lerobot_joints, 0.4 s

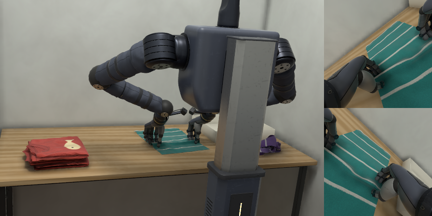R joints 47 41 -86 104 15 -57 74, 494 -121 16, 1 4 -100, 99 16 2, 27, tips 15 24 124, 21 67 125, 4 65 125, -13 63 122, -28 70 110. L joints 64 28 -111 105 16 -72 108, 470 72 16, 2 -4 -100, -100 -8 -1, 25, tips 15 -25 125, 21 -64 125, 4 -66 125, -12 -65 122, -27 -66 109. Torso joints 759. Base. Camera -1134 630 610, 91 -32 -24, -32 -95 7
{"right_j1.pos": 46.5, "right_j2.pos": 40.9, "right_j3.pos": -85.7, "right_j4.pos": 103.9, "right_j5.pos": 14.7, "right_j6.pos": -56.9, "right_j7.pos": 74.3, "right_grip.pos": 29, "right_thumb_x.pos": 15.2, "right_thumb_y.pos": 23.7, "right_thumb_z.pos": 124.4, "right_index_x.pos": 20.9, "right_index_y.pos": 66.8, "right_index_z.pos": 125.2, "right_middle_x.pos": 4.1, "right_middle_y.pos": 65.4, "right_middle_z.pos": 125.2, "right_ring_x.pos": -12.8, "right_ring_y.pos": 62.9, "right_ring_z.pos": 122.1, "right_little_x.pos": -27.9, "right_little_y.pos": 69.5, "right_little_z.pos": 109.5, "left_j1.pos": 64.0, "left_j2.pos": 28.4, "left_j3.pos": -110.8, "left_j4.pos": 104.9, "left_j5.pos": 16.3, "left_j6.pos": -71.6, "left_j7.pos": 108.4, "left_grip.pos": 26, "left_thumb_x.pos": 14.8, "left_thumb_y.pos": -24.9, "left_thumb_z.pos": 124.6, "left_index_x.pos": 20.8, "left_index_y.pos": -64.3, "left_index_z.pos": 125.5, "left_middle_x.pos": 4.5, "left_middle_y.pos": -65.9, "left_middle_z.pos": 125.1, "left_ring_x.pos": -12.3, "left_ring_y.pos": -65.3, "left_ring_z.pos": 121.7, "left_little_x.pos": -27.5, "left_little_y.pos": -65.7, "left_little_z.pos": 108.8, "t1.pos": 759.3, "forward.pos": 0.0, "left.pos": 0.0, "turn_left.pos": 0.0}

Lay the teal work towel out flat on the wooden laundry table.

{"right_j1.pos": 46.6, "right_j2.pos": 40.7, "right_j3.pos": -85.6, "right_j4.pos": 103.3, "right_j5.pos": 14.8, "right_j6.pos": -56.7, "right_j7.pos": 74.1, "right_grip.pos": 14, "right_thumb_x.pos": 15.1, "right_thumb_y.pos": 31.5, "right_thumb_z.pos": 124.5, "right_index_x.pos": 20.9, "right_index_y.pos": 59.8, "right_index_z.pos": 125.2, "right_middle_x.pos": 4.1, "right_middle_y.pos": 57.3, "right_middle_z.pos": 125.2, "right_ring_x.pos": -12.8, "right_ring_y.pos": 53.1, "right_ring_z.pos": 121.1, "right_little_x.pos": -27.9, "right_little_y.pos": 60.3, "right_little_z.pos": 109.5, "left_j1.pos": 64.0, "left_j2.pos": 28.3, "left_j3.pos": -110.7, "left_j4.pos": 104.3, "left_j5.pos": 16.4, "left_j6.pos": -71.1, "left_j7.pos": 108.1, "left_grip.pos": 10, "left_thumb_x.pos": 14.7, "left_thumb_y.pos": -33.4, "left_thumb_z.pos": 124.7, "left_index_x.pos": 20.8, "left_index_y.pos": -55.7, "left_index_z.pos": 125.5, "left_middle_x.pos": 4.5, "left_middle_y.pos": -58.3, "left_middle_z.pos": 125.2, "left_ring_x.pos": -12.3, "left_ring_y.pos": -57.2, "left_ring_z.pos": 121.7, "left_little_x.pos": -27.5, "left_little_y.pos": -59.5, "left_little_z.pos": 108.8, "t1.pos": 759.0, "forward.pos": -0.1, "left.pos": 0.0, "turn_left.pos": 0.0}
